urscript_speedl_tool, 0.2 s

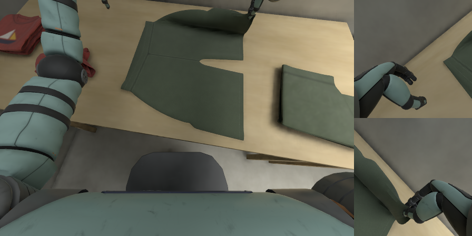R 278 299 515, 3 99 17, 16 -17 97, 1, tips 13 25 104, 18 38 104, 3 39 106. L -248 270 534, 0 100 0, 9 0 -100, 40, tips 13 -13 104, 18 -65 105, 4 -66 105. Base. Head 0 56. Camera 416, 0 95 31, 100 0 0

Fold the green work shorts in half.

speedl(in_tool([0.130, 0.027, 0.005, -0.02, 0.04, -0.15]), a=5) # right
rq_move(255) # right
set_thumb([0.000, 0.000, 0.000]) # right
set_index([0.000, 0.000, 0.000]) # right
set_middle([0.000, 0.000, 0.000]) # right
speedl(in_tool([0.001, 0.001, -0.001, 0.00, 0.00, 0.00]), a=5) # left
rq_move(129) # left
set_thumb([0.000, 0.000, 0.000]) # left
set_index([0.000, 0.000, 0.000]) # left
set_middle([0.000, 0.000, 0.000]) # left
set_base([0.001, 0.000, -0.18])
set_head([0.00, 0.00])
